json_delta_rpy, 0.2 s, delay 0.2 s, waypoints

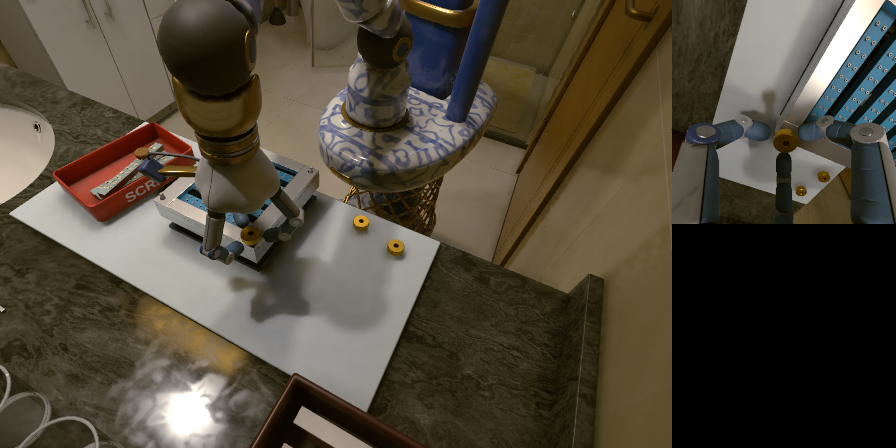R 554 144 84, 1 1 -100, -99 -17 -1, 34, tips 0 -25 132, 22 13 133, -22 13 133. Camera 722 414 481, -51 -39 -77, -65 76 4

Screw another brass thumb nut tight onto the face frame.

{"arm": {"position": {"x": -1.0, "y": -0.8, "z": -0.8}, "rotation": {"roll": 0.0, "pitch": 0.0, "yaw": -0.1}, "grip": 0.16, "thumb": {"thumb_x": 0.0, "thumb_y": 4.6, "thumb_z": 0.0}, "index": {"index_x": -6.2, "index_y": -4.4, "index_z": 0.0}, "middle": {"middle_x": 6.4, "middle_y": -3.2, "middle_z": 0.0}}}
